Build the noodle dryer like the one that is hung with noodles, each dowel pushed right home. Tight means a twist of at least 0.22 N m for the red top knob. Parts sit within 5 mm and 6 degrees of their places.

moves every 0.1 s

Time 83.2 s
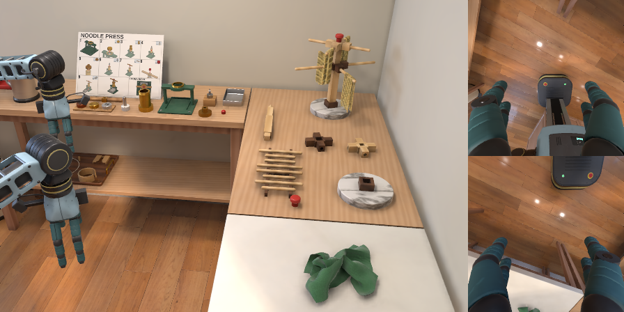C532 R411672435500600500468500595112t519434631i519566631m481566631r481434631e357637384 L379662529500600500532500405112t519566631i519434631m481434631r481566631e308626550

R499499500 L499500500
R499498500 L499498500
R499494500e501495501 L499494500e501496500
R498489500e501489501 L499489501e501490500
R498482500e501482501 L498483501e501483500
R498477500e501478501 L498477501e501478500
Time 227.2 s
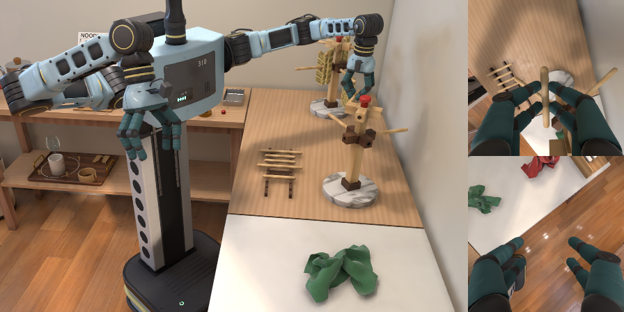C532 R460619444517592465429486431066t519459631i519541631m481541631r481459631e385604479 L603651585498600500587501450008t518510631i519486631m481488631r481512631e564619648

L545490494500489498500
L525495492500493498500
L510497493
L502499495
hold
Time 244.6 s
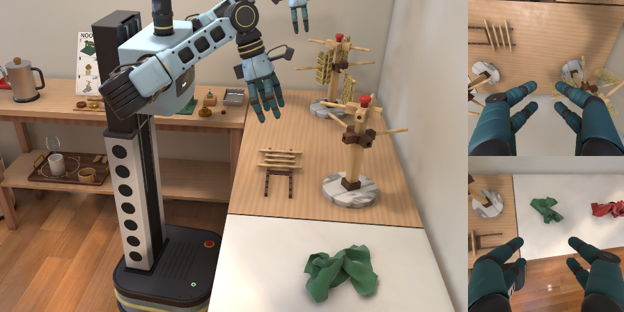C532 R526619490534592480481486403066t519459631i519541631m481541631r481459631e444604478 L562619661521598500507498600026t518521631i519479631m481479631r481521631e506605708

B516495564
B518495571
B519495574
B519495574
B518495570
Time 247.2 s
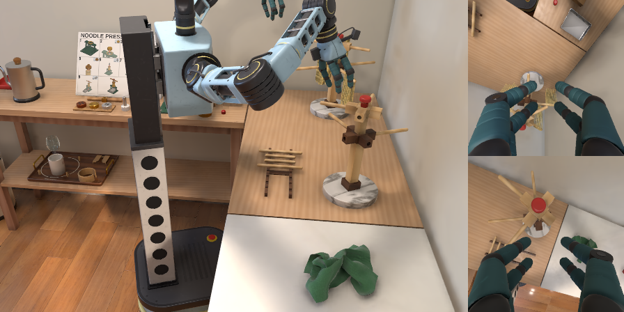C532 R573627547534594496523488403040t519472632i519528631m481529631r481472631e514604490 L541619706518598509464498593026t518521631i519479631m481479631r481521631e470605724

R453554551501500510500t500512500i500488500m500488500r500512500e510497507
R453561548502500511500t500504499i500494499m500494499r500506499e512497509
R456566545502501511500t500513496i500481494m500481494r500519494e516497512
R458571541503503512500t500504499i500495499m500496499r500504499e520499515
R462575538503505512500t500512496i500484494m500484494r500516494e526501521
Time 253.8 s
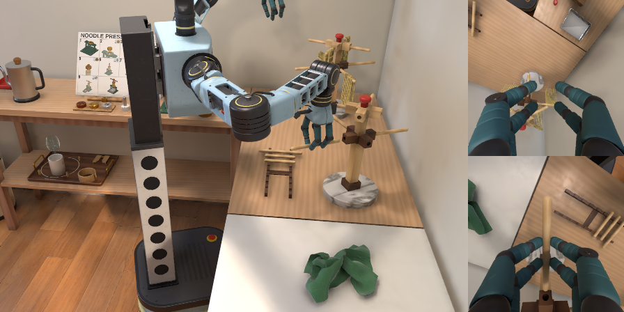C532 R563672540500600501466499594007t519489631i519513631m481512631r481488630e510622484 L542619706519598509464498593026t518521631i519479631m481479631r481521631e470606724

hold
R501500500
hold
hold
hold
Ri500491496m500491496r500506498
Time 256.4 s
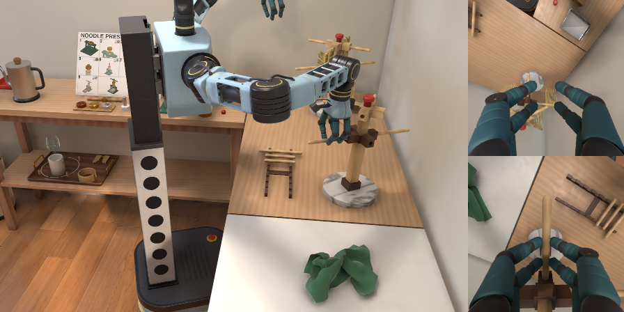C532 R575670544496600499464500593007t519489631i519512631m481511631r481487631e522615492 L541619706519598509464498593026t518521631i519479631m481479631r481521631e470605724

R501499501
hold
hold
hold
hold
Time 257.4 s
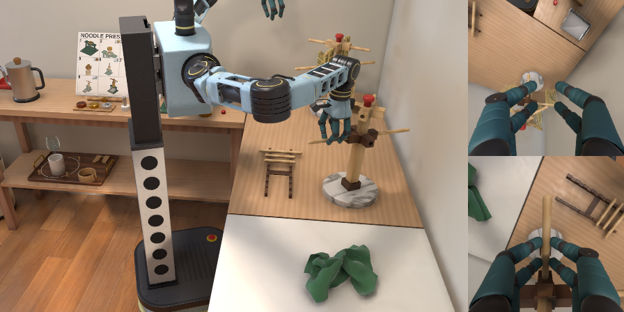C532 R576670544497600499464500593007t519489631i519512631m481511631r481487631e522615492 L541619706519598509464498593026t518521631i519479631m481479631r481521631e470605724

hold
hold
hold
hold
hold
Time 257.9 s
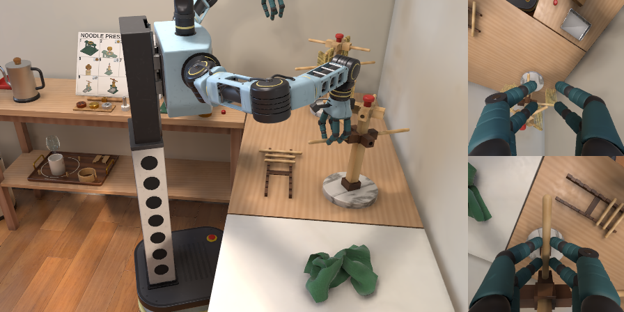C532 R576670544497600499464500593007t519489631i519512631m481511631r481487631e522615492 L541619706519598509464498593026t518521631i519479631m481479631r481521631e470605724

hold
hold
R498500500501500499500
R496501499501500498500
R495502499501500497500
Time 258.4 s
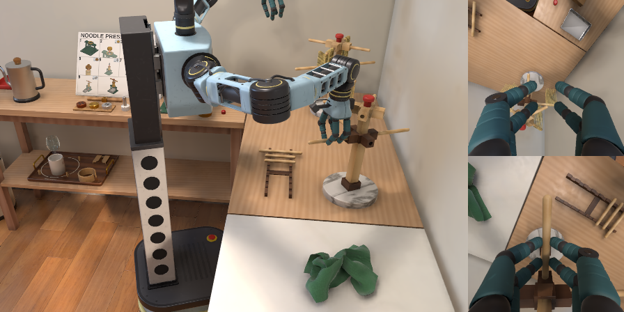C532 R575670544497600499464500593007t519489631i519512631m481511631r481487631e522615492 L541619706518598509464498593026t518521631i519479631m481479631r481521631e470605724

R494502498t500504499i500493497m500495498r500506498
Rt500501499i500498499m500498499r500502499
R496498499t500499500i500501500m500501500r500499500
R498490500t500497500i500503500m500503500r500497500
R498481500500499500500t500495500i500505500m500505500r500495500
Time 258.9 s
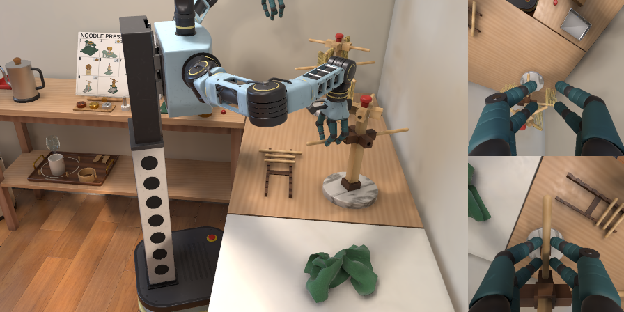C532 R574670544499600500464500593011t519487631i519514631m481513631r481486631e520616490 L541619706519598509464498593026t518521631i519479631m481479631r481521631e470605724

R493477499500492500500t500491500i500509500m500509500r500491500
R484478498500483500500t500497500i500502500m500503500r500498500
R467481501500469500500
R451486506500458500500
R442495518500449500500
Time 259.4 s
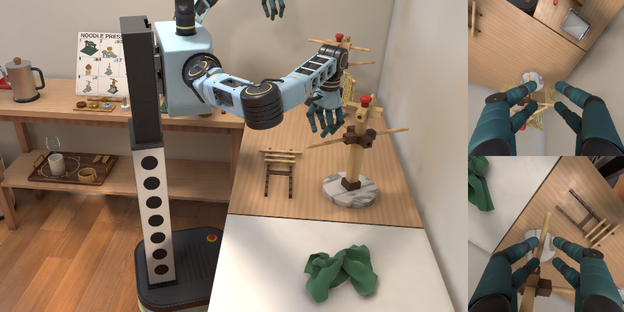C532 R566662544500600500439500579019t519482631i519518631m481518631r481482631e515617487 L542619706518598509464498593026t518521631i519479631m481479631r481521631e470605724

R441506530500445500500
R448518542500444501500e507495504
R457527551500444501500e522488515
R466535557500446501500e536485526
R474540561501447501500e546484539
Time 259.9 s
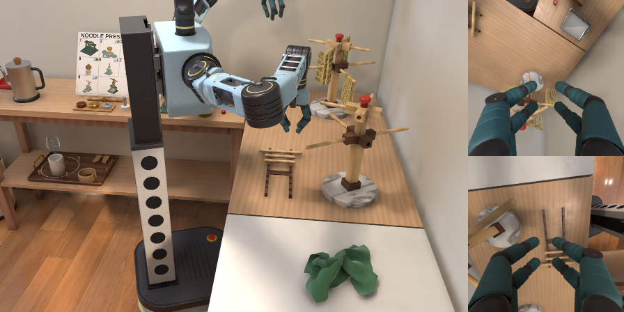C532 R546669561501600499401501514018t519483631i519517631m481517631r481483631e519615490 L541619706518598509464498593026t518521631i519479631m481479631r481521631e470605724

R480544563501448501500
R486546564501448501500
R492548563501448501500
R496548563502448501500
R501549562502447500500e537514568
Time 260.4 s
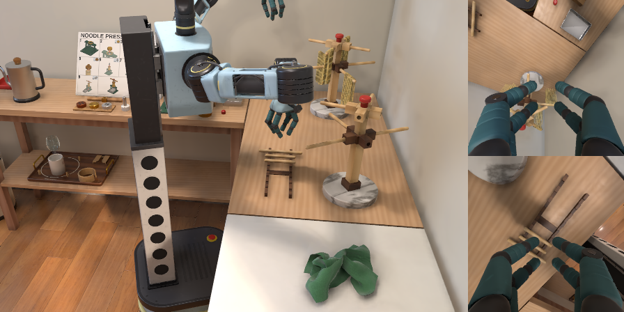C532 R541687586500600498418499443018t519483631i519517631m481517631r481483631e540613513 L541619706519598509464498593026t518521631i519479631m481479631r481521631e470605724

R504549560502446500500
R507546554502447500500
R508542547502450500500
R507534533502460499500
R505527520502472499500
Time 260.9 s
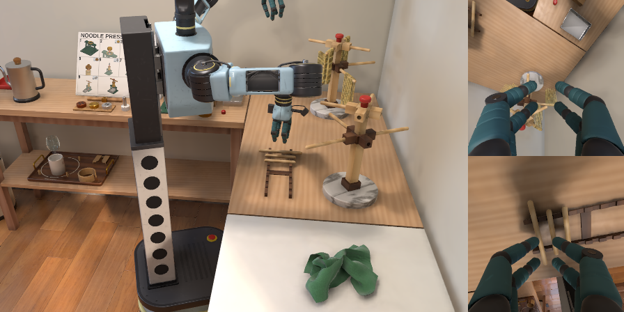C532 R544705608499600499475499403018t519483631i519517631m481517631r481483631e549621537 L541619706519598509464498593026t518521631i519479631m481479631r481521631e470606724

R502518509502484499500
R500511503
hold
R500503499
R500501499
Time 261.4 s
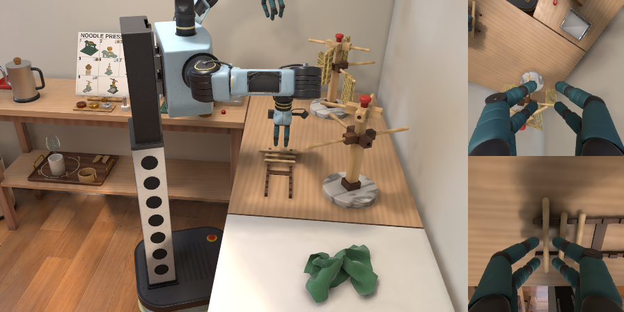C532 R545710610500600500489500401018t519483631i519517631m481517631r481483631e550624540 L541619706519598509464498593026t518521631i519479631m481479631r481521631e470606724

hold
hold
hold
hold
hold
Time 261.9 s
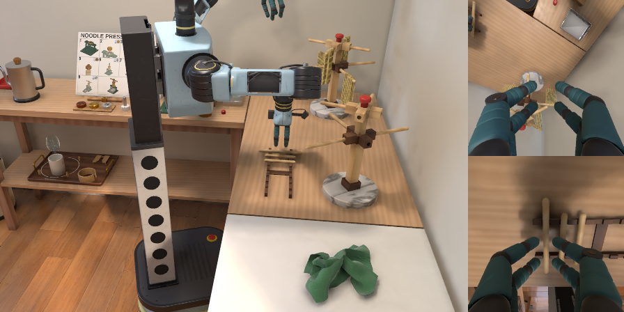C532 R545710610500600500489500401018t519483631i519517631m481517631r481483631e550624540 L541619706519598509464498593026t518521631i519479631m481479631r481521631e470606724

R499510499500501500500
R499519499
R499526499
R499525499
R499519499500500500500
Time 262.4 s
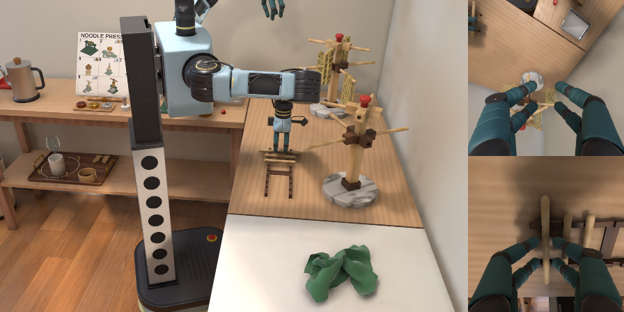C532 R545718610500600500488500401018t519483631i519517631m481517631r481483631e550628542 L541619706519598509464498593026t518521631i519479631m481479631r481521631e470606724

R499512499t500505500i500495500m500496500r500505500
hold
Rt500505500m500496500
Rt500505500i500495500m500496500r500505500
Rt500501500i500500501m500496500r500505500
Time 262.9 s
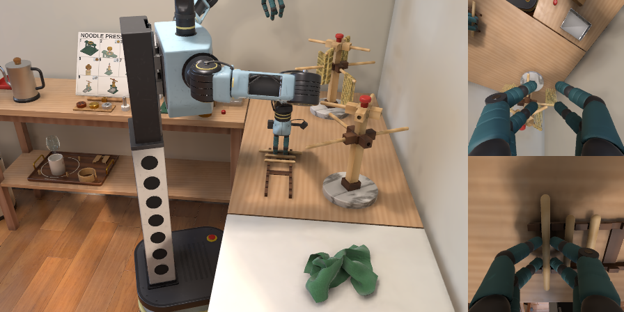C532 R545721610500600500488500401009t519488632i519513631m481513631r481488631e550630543 L541619706519598509464498593026t518521631i519479631m481479631r481521631e470606724

Rt500501500i500499500m500499500r500501500
Rt500504498i500493497m500494498r500505498
Rt500506497i500490495m500492496r500507496
Ri500491496r500508496
hold
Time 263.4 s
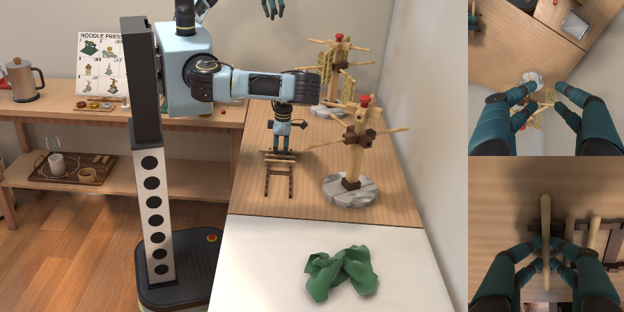C532 R545721610500600500488500401007t519489631i519512631m481512631r481489631e550630542 L541619706519598509464498593026t518521631i519479631m481479631r481521631e470606724

hold
R500489499
R500476498500501500500
R499456494499504501500e499475489
R497441488498508501500e497465483
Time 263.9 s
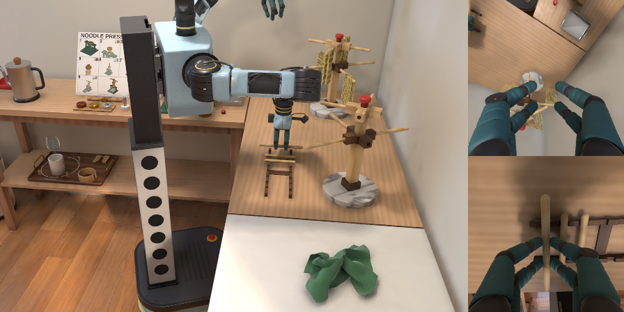C532 R545712609500600500485500401007t519489631i519512631m481513630r481489631e550626541 L541619706519598509464498593026t518521631i519479631m481479631r481521631e470606724

R496429479498513502500e494462471
R495423469498516502500e488461460
R495422460498518502500
R496424453498520501500
R498428447499521501500
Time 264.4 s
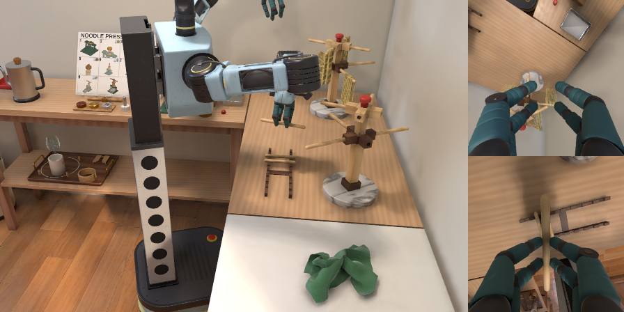C532 R544681595498600498462498407007t519489631i519512631m481513630r481489630e544611524 L541619706519598509464498593026t518521631i519479631m481479631r481521631e470606724

R501431442499521501500
R504436437499521501500
R508440434499521501500
R513446430499520501500
R518452428499520500500e456509455
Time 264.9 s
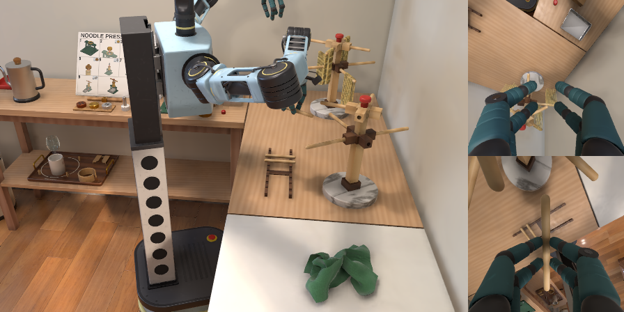C532 R547656569497600500437498422007t519489631i519512631m481513630r481489630e528608499 L541619706519598509464498593026t518521631i519479631m481479631r481521631e470606724

R525460425499519500500
R532468424499519499500
R539479425499517499500
R547489427499516498500
R554501431499515498500
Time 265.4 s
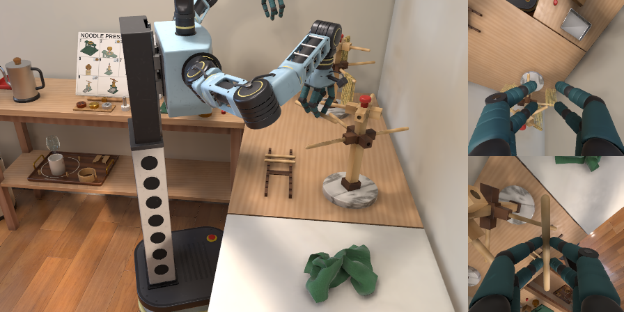C532 R563645540499600501420500440007t519489631i519512631m481513630r481489630e514615487 L541619706519598509464498593026t518521631i519479631m481479631r481521631e470605724

R560511436498514498500
R564522444498512498500
R567531452498511498500
R569539462498511498500e527493519
R570544470498511498500
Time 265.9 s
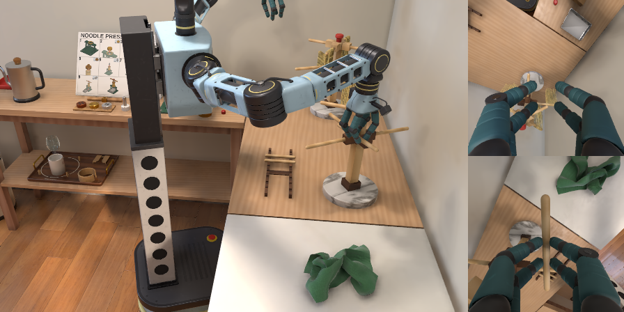C532 R589656519499600501411500455007t519489631i519512631m481513630r481489630e519615489 L541619706519598509464498593026t518521631i519479631m481479631r481521631e470605724

R566545479498510498500
R560543487498510498500
R544534496499509498500
R527524503499507498500
R512513506
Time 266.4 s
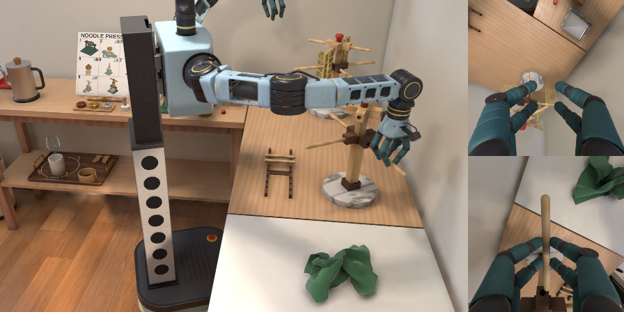C532 R610671516499600500406499466007t519489631i519512631m481513630r481489630e533615503 L542619706518598509464498593026t518521631i519479631m481479631r481521631e470605724

R503505506
R500501504
hold
hold
hold
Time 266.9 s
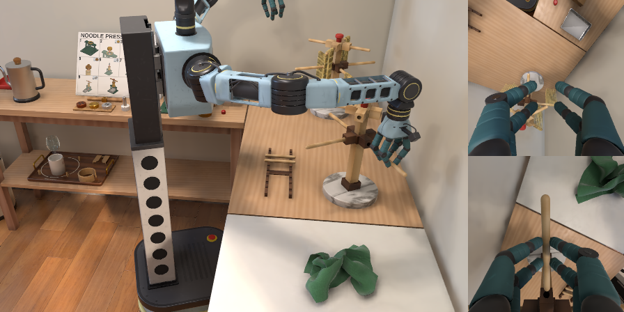C532 R610672517500600500406500467007t519489631i519512631m481513630r481489630e534616504 L542619706519598509464498593026t518521631i519479631m481479631r481521631e470605724

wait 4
R498499501
hold
hold
hold
R497498502500501500500
R496498505500502500500
R494498510
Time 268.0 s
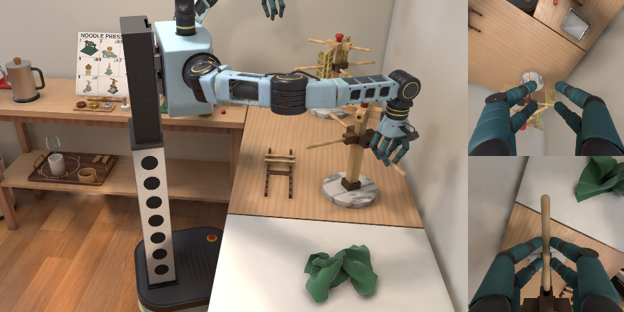C532 R609671519500600500405500468007t519489631i519512631m481513630r481489630e534616503 L542619706518598509464498593026t518521631i519479631m481479631r481521631e470605724

R494497514499501500500
R493496516498501499500
R494495515497500499500
R494496515497500499500
R494498515
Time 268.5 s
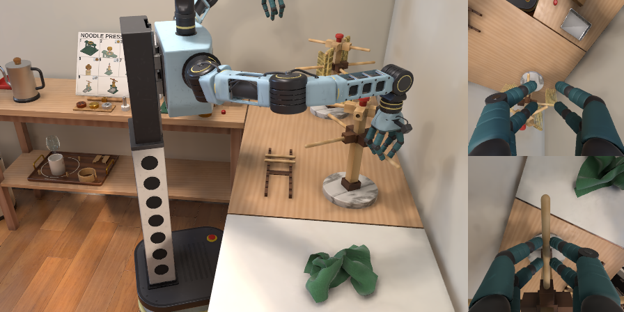C532 R607670525501600496405500469007t519489631i519512631m481513630r481489631e533615503 L541619706518598509464498593026t518521631i519479631m481479631r481521631e470605724

R493499516
R493500515
R494499513
R496499510
R497499506
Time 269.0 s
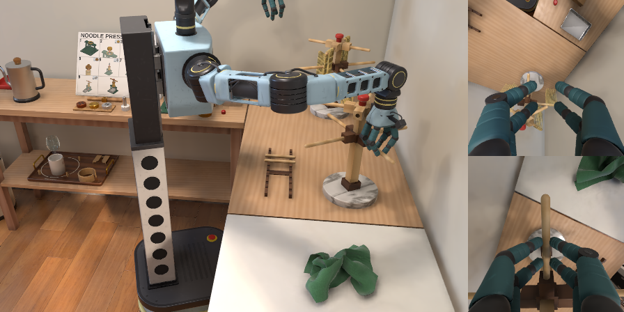C532 R606670530501600496405500469007t519489631i519512631m481513630r481489631e533614503 L542619706518598509464498593026t518521631i519479631m481479631r481521631e470605724

Rt500504499i500491497
hold
hold
hold
hold
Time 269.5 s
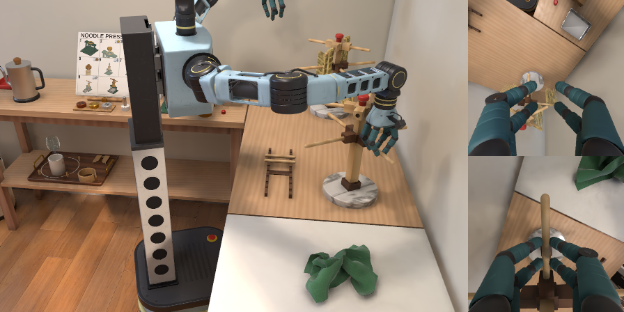C532 R606670530501600496405500469008t519488631i519512631m481512630r481488631e533614503 L542619706518598509464498593026t518521631i519479631m481479631r481521631e470605724

hold
hold
hold
hold
hold
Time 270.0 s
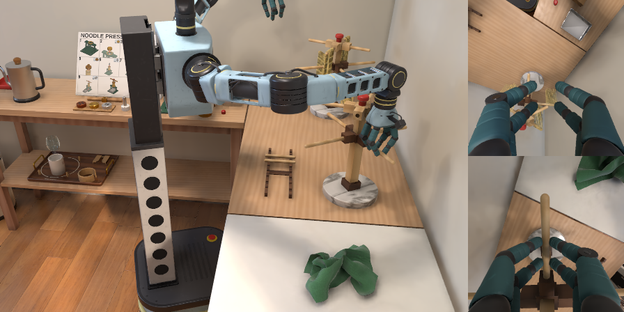C532 R606670530501600496405500469007t519488631i519512631m481512630r481488631e534614503 L542619706518598509464498593026t518521631i519479631m481479631r481521631e470605724

hold
hold
hold
hold
hold
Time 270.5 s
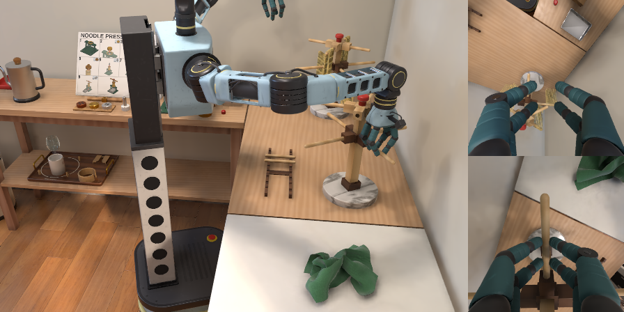C532 R606670530501600496405500469007t519488631i519512631m481512630r481488631e534614503 L542619706518598509464498593026t518521631i519479631m481479631r481521631e470605724

hold
hold
hold
hold
hold
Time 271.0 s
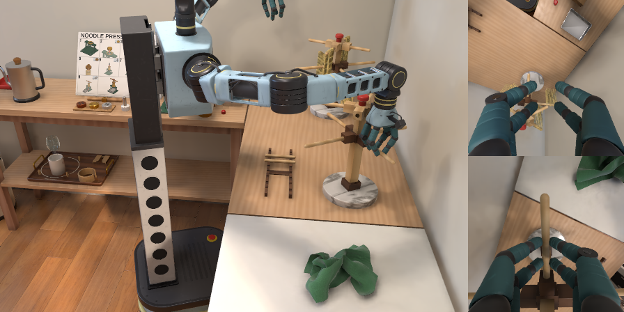C532 R606670530501600496405500469007t519488631i519512631m481512630r481488631e534614503 L542619706518598509464498593026t518521631i519479631m481479631r481521631e470605724

hold
hold
R499500500501500501500
R500501498502499501500
R501502497503499501500
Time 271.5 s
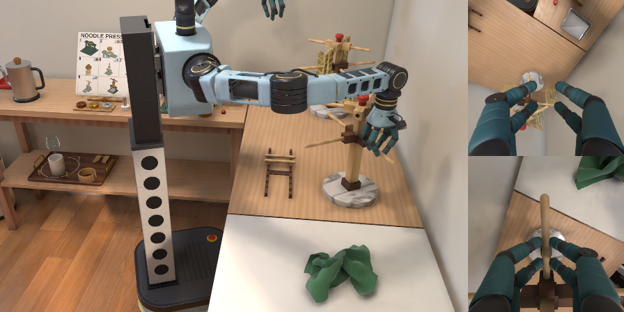C532 R606671530501600497405500468007t519488631i519512631m481512630r481488631e534615503 L541619706519598509464498593026t518521631i519479631m481479631r481521631e470605724

R502502496i500494497m500495498r500505498
R501501497502499500500t500501499i500498499m500498499r500502499
R500498498501498500500t500499500i500501500m500501500r500499500
R499489499500499500500t500497500i500503500m500503500r500497500
R499476500t500495500i500505500m500505500r500495500
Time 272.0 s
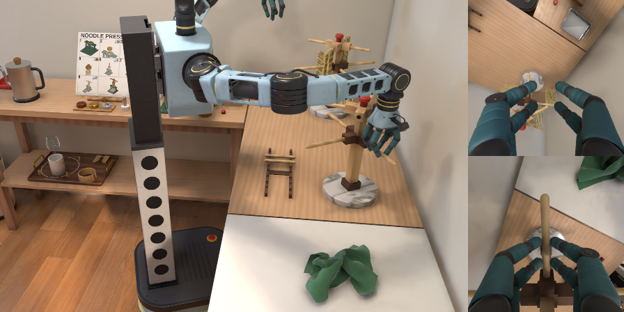C532 R606669529500600499406500467011t519486631i519514631m481514630r481487631e534615503 L542619706518598509464498593026t518521631i519479631m481479631r481521631e470605724

R502457500500498499500t500491500i500509500m500509500r500492500
R505441500500494498500t500497500i500503500m500502500r500497500e503478512
R507427503500489498500
R506420510499484498500
R498424523499478499500
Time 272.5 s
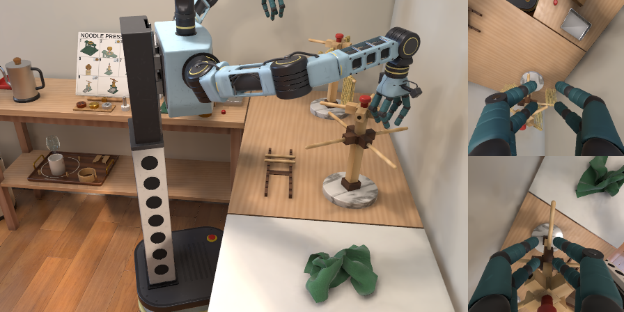C532 R609644530503600499411502455020t519482631i519518631m481517630r481483631e535606508 L541619706519598509464498593026t518521631i519479631m481479631r481521631e470605724

R487435537499472500500m500500501
R472453552500468500500
R460472562500467501500
R451491566500468501500
R447505567500470501500e497497497
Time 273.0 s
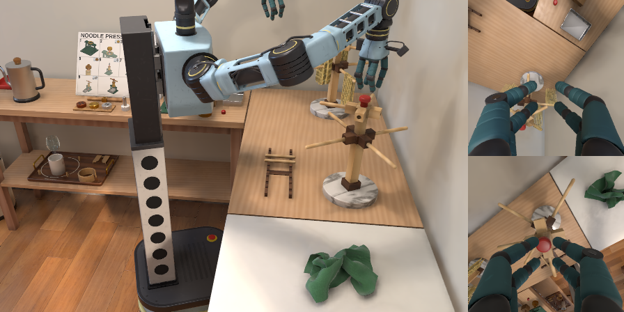C532 R596629553503600500439501421019t519482631i519518631m481518631r481483631e535599513 L541619706518598509464498593026t518521631i519479631m481479631r481521631e470605724

R445519565500473502500e498500497
R444529563501475502500
R444538560501478503500
R445544557501480502500
R447551553501482502500
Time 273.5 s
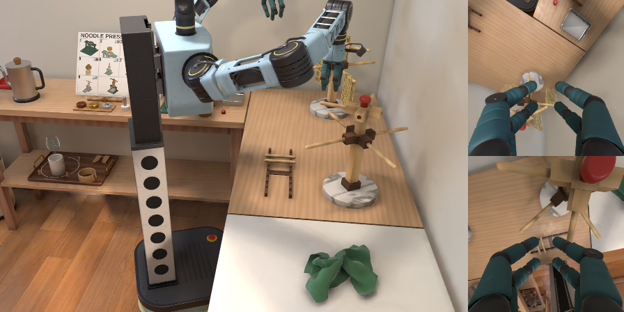C532 R575642578502600499468500405019t519482631i519518631m481518631r481483631e536600513 L541619706518598509464498593026t518521631i519479631m481479631r481521631e470605724

R448556549501484502500
R451562545501486502500e514512518
R454566541501488502500e515513521
R457572536501491502500
R461576530501493502500
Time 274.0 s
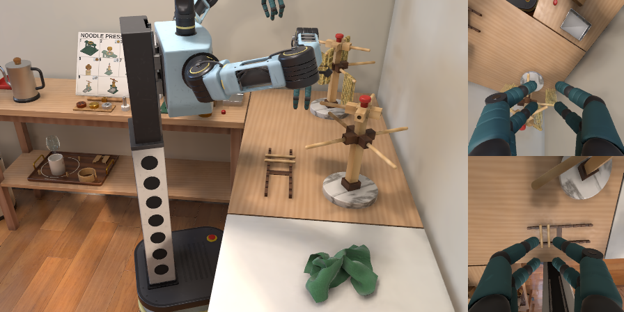C532 R556668596500600499486499401019t519482631i519518631m481518631r481483631e541605520 L541619706519598509464498593026t518521631i519479631m481479631r481521631e470605724

R465580524
R470583518
R476582511
R482577505502501500500e509531517
R489562501e506527512
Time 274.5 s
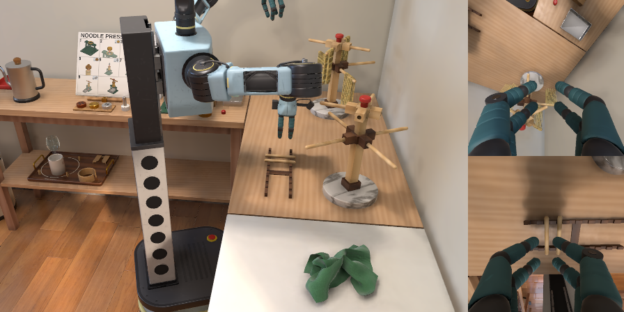C532 R547700602499600499488499401019t519482631i519518631m481518631r481483631e547618530 L541619706519598509464498593026t518521631i519479631m481479631r481521631e470606724

R494545498e503520507
R497527498
R498515498
R498507499
hold
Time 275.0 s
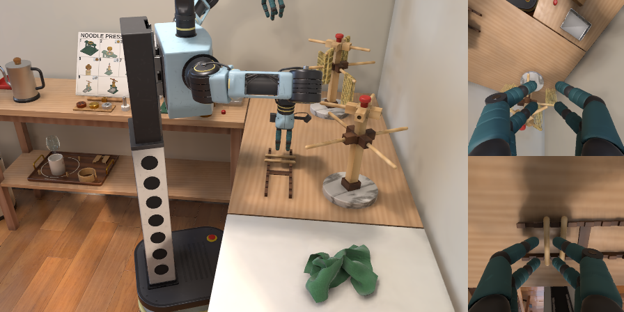C532 R546710602499600500487500401019t519482631i519518631m481518631r481483631e548623532 L541619706519598509464498593026t518521631i519479631m481479631r481521631e471606724

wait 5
R500500499
hold
hold
R500500499
hold
hold
hold
R500509498500499499500
R500518497
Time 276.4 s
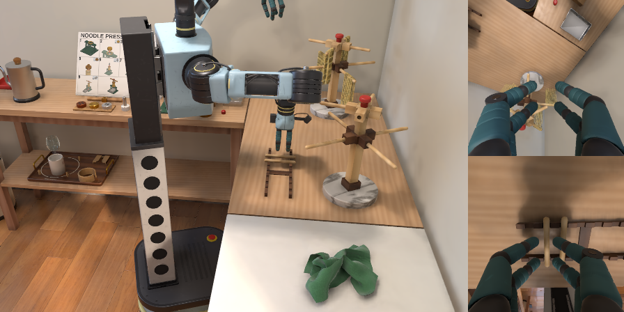C532 R546711602500600500487500401019t519482631i519518631m481518631r481483631e548624532 L541619706519598509464498593026t518521631i519479631m481479631r481521631e471606724

R500525497
R499526498
R499520499
R499513499500499500500t500505500i500495500m500494500r500504501
R500506499
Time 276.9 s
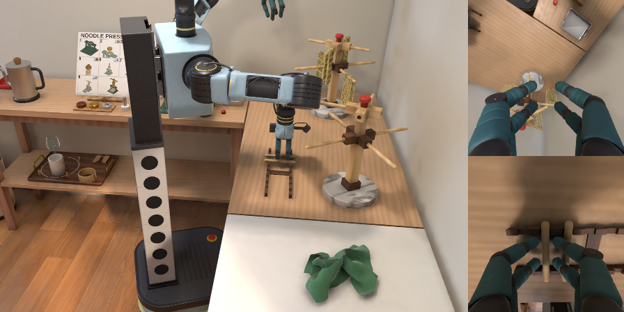C532 R546720601500600500488500401018t519483631i519517631m481517631r481483631e549628534 L541619706519598509464498593026t518521631i519479631m481479631r481521631e471606724

R499503499500500500500t500505500r500504500
Rt500505500i500495500m500494500r500505500
Rt500505500i500495500m500497500r500506500
Rt500501499i500498499m500497499r500502499
Rt500504498i500493497m500492496r500507497
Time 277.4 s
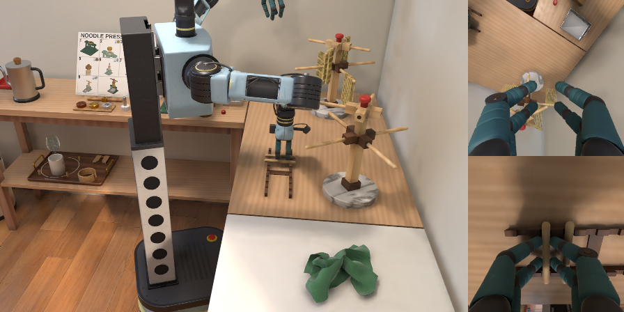C532 R546721601500600500488500401009t519488632i519513632m481513632r481488632e549629534 L541619706519598509464498593026t518521631i519479631m481479631r481521631e471606724

Rt500505497i500491496m500490495r500508496
Ri500492497m500491496
hold
hold
R500488499
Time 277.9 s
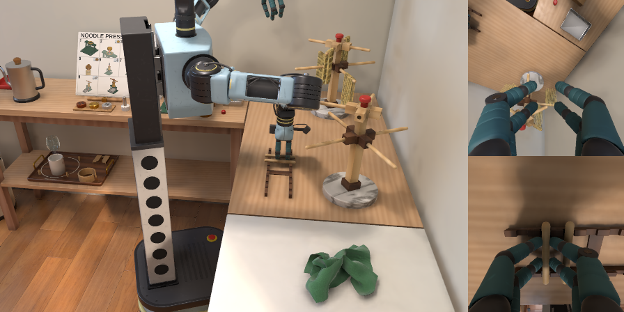C532 R546721601500600500488500401007t519488631i519512631m481511631r481488631e549629534 L541619706519598509464498593026t518521631i519479631m481479631r481521631e471606724

R501475499501501499500t500504498i500494497m500493497r500506497
R506455501502503499500t500503499i500495498m500494498r500505498
R512439502503505500500r500506498
R520426501504507500500i500494498m500493498e492465480
R526419498504508500500t500504498i500493497m500492497r500508497
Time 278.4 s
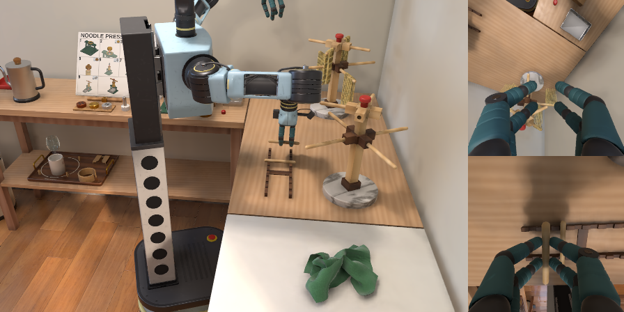C532 R550703602501600503484503401008t519488631i519512631m481512631r481487631e547620529 L541619706519598509464498593026t518521631i519479631m481479631r481521631e471606724

R532417493505508499500t500505498
R535417487505509499500
R538419480505509499500
R540422474505509499500
R542425469505508498500
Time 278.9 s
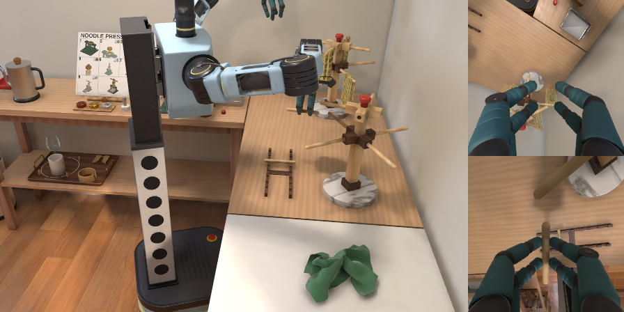C532 R564669597503599510472510405008t519488630i519512630m481511631r481487631e541609518 L541619706519598509464498593026t518521631i519479631m481479631r481521631e471606724

R544428464505508498500e484484480
R546432459506508498500
R547436454506508498500
R549441449506507497500
R550447444506506496500
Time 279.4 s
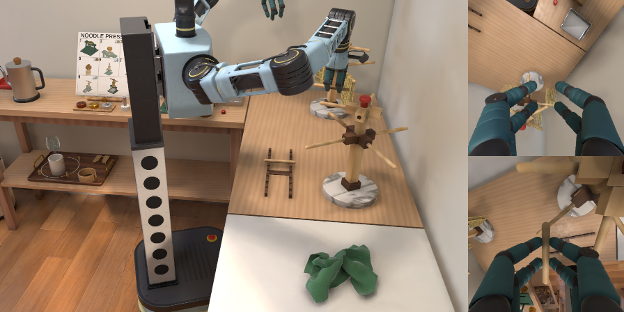C532 R584642581507598518462519410008t519488630i519512630m481511631r481487631e535604510 L541619706519598509464498593026t518521631i519479631m481479631r481521631e471606724

R551455439507506496500
R552463435507505495500
R554475431508504495500e499499499
R555488429509503494500
R555506431510502494500
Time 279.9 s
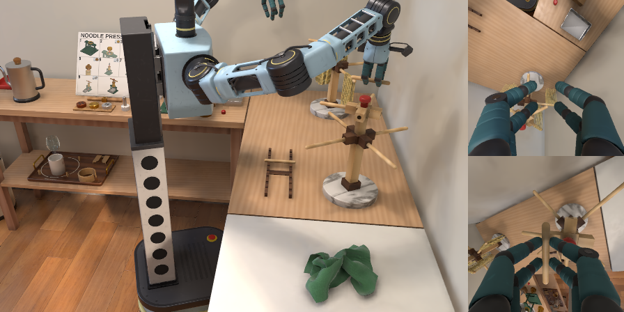C532 R606628555514595529458532415008t519488630i519512630m481511631r481487631e534604509 L541619706519598509464498593026t518521631i519479631m481479631r481521631e471606724

R553525435511500493500
R546544448511499493500
R538555463510498493500
R527551481508498495500
R518539496505499496500
